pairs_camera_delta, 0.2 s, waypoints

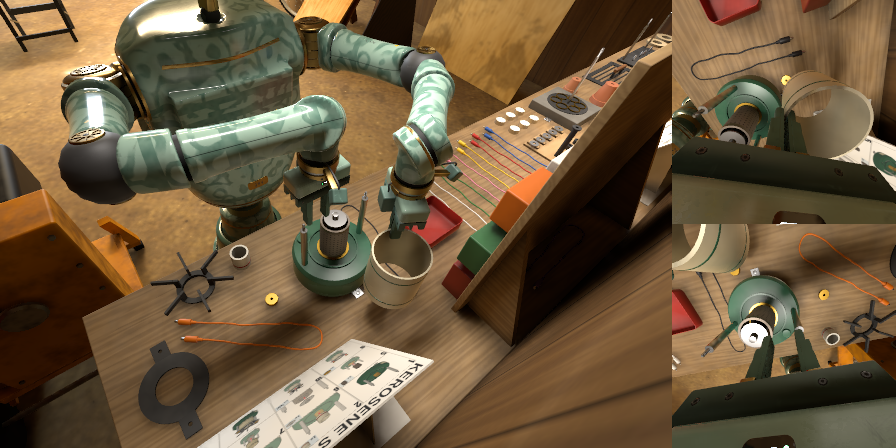R -38 -20 660, -6 62 78, -80 43 -41, 30. L 115 13 660, -6 62 78, 13 78 -61, 3. Base. Camera 746, 6 -62 -78

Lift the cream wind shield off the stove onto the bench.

R: position x=+29 y=-15 z=+29 rotation rx=+0.1 ry=+0.3 rz=-0.3 | L: position x=+21 y=+47 z=+21 rotation rx=-0.5 ry=+0.2 rz=-0.2 grip=-3 | base forward=+0 left=+0 turn_left=+0.0
